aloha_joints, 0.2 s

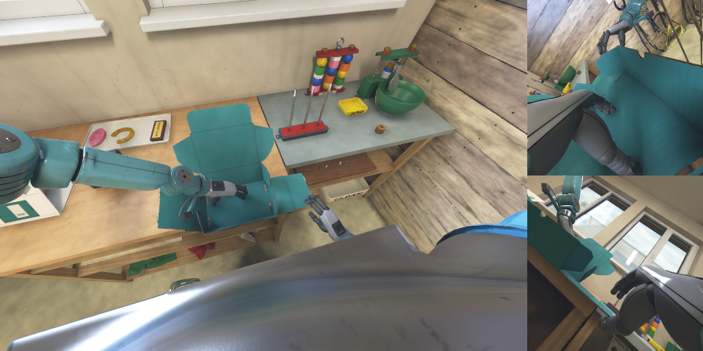R joints -36 1 13 97 145 -43 -143, 291 -242 20, 79 20 -57, 55 15 82, 47, tips 16 18 124, 21 79 125, 4 81 125. L joints 90 15 -140 90 155 -2 -82, 402 30 15, 11 -2 -99, -1 100 -2, 96, tips 15 10 122, 21 -100 126, 4 -106 125. Torso joints 415. Base. Head -15 57. Camera 101 -18 608, 52 -14 -84, -27 -96 0
[1.567, 0.268, -2.444, 1.570, 2.706, -0.034, -1.436, 1.00, 0.015, 0.010, 0.122, 0.021, -0.100, 0.126, 0.004, -0.106, 0.125, -0.636, 0.010, 0.223, 1.695, 2.526, -0.759, -2.493, 0.49, 0.016, 0.018, 0.124, 0.021, 0.079, 0.125, 0.004, 0.081, 0.125, 0.415, 0.000, 0.000, 0.000, -0.270, 0.998]

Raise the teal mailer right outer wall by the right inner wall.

[1.551, 0.246, -2.466, 1.546, 2.709, -0.031, -1.432, 0.87, 0.019, 0.008, 0.123, 0.022, -0.090, 0.127, 0.004, -0.106, 0.125, -0.548, 0.009, 0.210, 1.654, 2.500, -0.714, -2.472, 0.48, 0.016, 0.013, 0.124, 0.021, 0.080, 0.125, 0.004, 0.080, 0.125, 0.414, 0.000, 0.000, 0.000, -0.270, 0.998]
